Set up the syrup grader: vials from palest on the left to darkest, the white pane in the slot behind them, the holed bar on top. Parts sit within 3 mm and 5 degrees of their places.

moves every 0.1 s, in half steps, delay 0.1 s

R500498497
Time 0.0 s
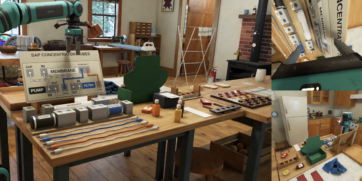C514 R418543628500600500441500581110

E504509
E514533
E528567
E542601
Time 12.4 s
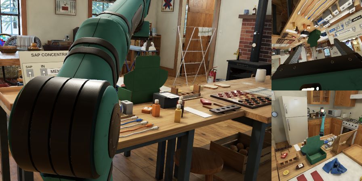C514 R497521509497563578400500496110

B476482511
B472479513
B469476515
B465474517
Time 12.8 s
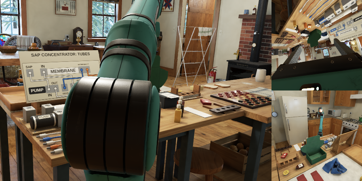C514 R506521513494563578400500492110

B462472518
B459469519
B457466520
B454464521
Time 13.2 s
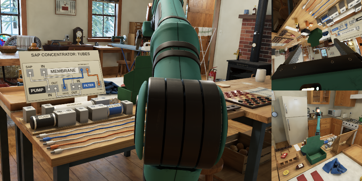C514 R519521519490563577401500487110

B452463523
B449461524
B447459525
B445458526
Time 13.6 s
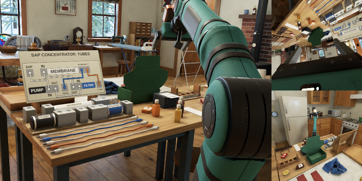C514 R535521528485563576402500480110

B444457527
B442455528
B441454528
B439453528
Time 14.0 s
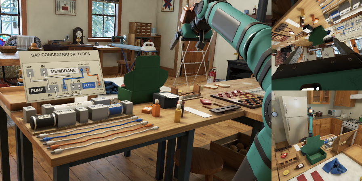C514 R554521540479563575404500473110

B439453529
B438452529
B438452529
B438452529
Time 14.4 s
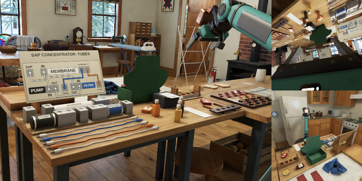C514 R572521554473563573406500465110

B439452530
B439452529
B439453529
B440454528
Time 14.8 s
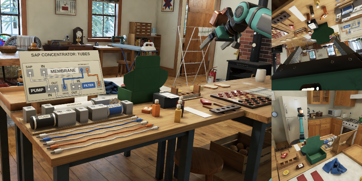C514 R590522571466563570410500457110

B441454528
B443455527
B444456527
B446458526
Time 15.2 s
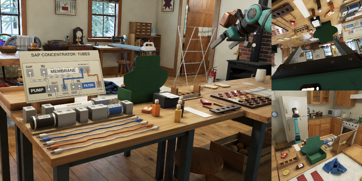C514 R605522587461563567414500450110

B448460525
B450462523
B452463522
B454465521
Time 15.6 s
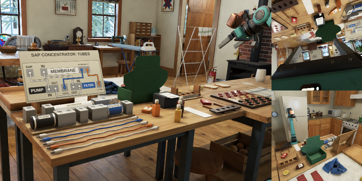C514 R617522603456563564417500444110

B457467521
B460470519
B464472517
B467475516
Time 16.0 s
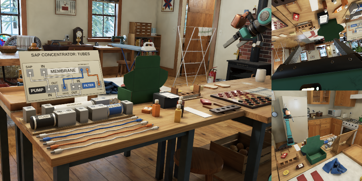C514 R626522616452563562421500439110

B470477514
B473480513
B476483511
B480485509
